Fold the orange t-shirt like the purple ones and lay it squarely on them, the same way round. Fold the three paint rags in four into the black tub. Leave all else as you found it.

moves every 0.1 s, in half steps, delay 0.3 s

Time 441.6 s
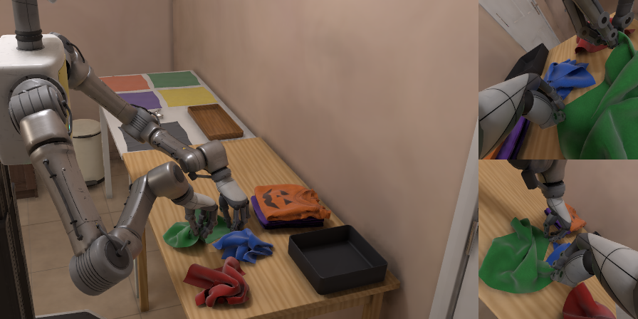C526 R482718582500600500583500556000t517541635i525553635m506553636r489551632e436676483 L504734613501600499428502570004t517458634i525438635m506437635r489441631e421684691

Rt503524491 Lt501496500i500505500m500505500
Rt503524491 Lt501495500i500506499m500506500
Rt503524491 Lt501492498i499506498m500502499
Rt503524491 Lt502483494i497510496m500504497
Rt503524491 Lt503476490i496514494m499506496
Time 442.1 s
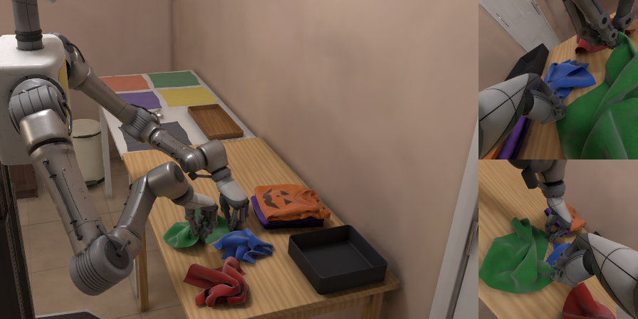C526 R482718582500600500583500556000t517541635i525553635m506553636r489551632e436676483 L504734613501600499428502569000t518455635i525444636m506445636r489448632e421684691

Rt503524491 Lt503477491
Rt503524491 Lt502479491
Rt503524491 Lt502480492
Rt503524491 Lt502480492
Rt503524491 L498498501t502480492
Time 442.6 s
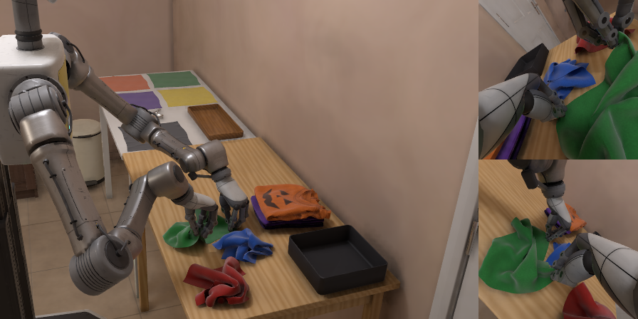C526 R482718582500600500583500556000t517541635i525553635m506553636r489551632e436676483 L504734613501600499428502569000t518451634i528445636m506448634r489449632e421684691

Rt503524491 L498494501t502480491
Rt503524491 L498490501t502480492i494513495m500504498
Rt503524491 L498486501t501487494i495510496m500501499r500497500
Rt503524491 L496486502t500496498i497506498m500499500
Rt503524491 L496492505t499505500i499498499m501494501r500493500
Rt503524491 L494496506499500498500t500501500i499500500m501497501r500498500
Rt503524491 L492498507t499504500i500498499m501495501r500496500
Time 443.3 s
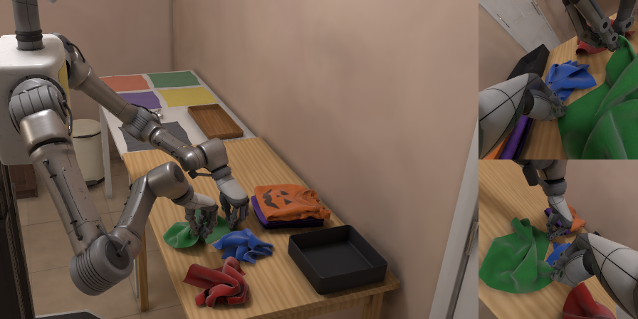C526 R482718582500600500583500556000t517541635i525553635m506553636r489551632e436676483 L504732613501600499428502570000t518452635i526445636m506448634r489447631e422684692

Rt503524491 L490498507499500498500t500502500i500500499m500498501r500499500
Rt503524491 L489498508496500497500t499504499i500496499m500495500r500496500
Rt503524491 L490498510496500497500t500501500i499499500m500499500r500499500
Rt503524491 L491500509t499504500i500496500m500496500r500496500
Rt503524491 L494500506499500498500t499506500i500494500m500494500r500494500
